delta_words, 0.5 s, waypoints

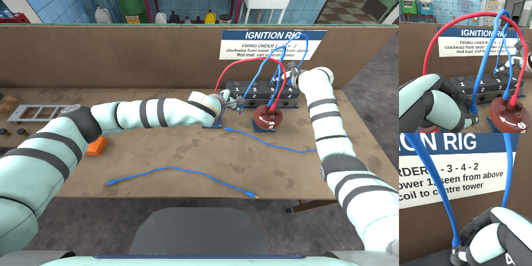R 334 453 577, -55 70 47, 66 1 75, 6, tips 13 29 104, 18 49 106, 4 46 105. L 132 395 359, 74 67 7, 10 0 -99, 7, tips 12 -29 104, 16 -49 106, 4 -47 105. Base. Head 0 52. Camera 587, 0 84 54, 100 0 0

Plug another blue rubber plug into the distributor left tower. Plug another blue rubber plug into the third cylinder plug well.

R left 3 down 15 tipaway 0 close 6t503527487i498480491m500490495 L left 1 close 7t501482493i501513495m500505497 B500500500 E499499
